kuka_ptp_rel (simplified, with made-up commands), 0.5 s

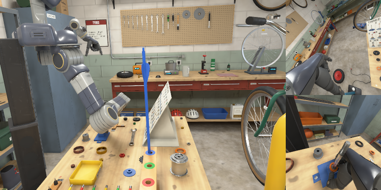R joints 63 37 -107 97 73 -81 -47, 250 -81 890, -38 -13 -91, -10 99 -10, 23, tips 16 21 107, 16 73 108, 6 44 74, -10 40 66, -22 39 60. L joints 78 94 -46 107 89 -98 29, 417 331 1316, 0 0 -100, -100 0 0, 71, tips 15 12 123, 15 -105 124, 6 -43 77, -10 -40 70, -21 -39 61. Torso joints 710. Base. Camera -156 -1100 1393, 55 79 -26, 82 -58 -3

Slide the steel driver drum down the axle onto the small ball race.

R: PTP_REL {A1 -5.65, A2 1.79, A3 7.22, A4 -0.25, A5 2.62, A6 -3.09, A7 1.98}
R: GRIP(22.8)
L: PTP_REL {A1 -2.01, A2 -3.38, A3 -1.53, A4 4.41, A5 -0.30, A6 1.71, A7 0.80}
L: GRIP(46.4)
L: SET_thumb({thumb_x 0.2, thumb_y -16.3, thumb_z 0.5})
L: SET_index({index_x 0.1, index_y 24.5, index_z -12.0})
L: SET_ring({ring_x 0.4, ring_y -0.2, ring_z -4.0})
L: SET_little({little_x 0.0, little_y -0.9, little_z -1.1})
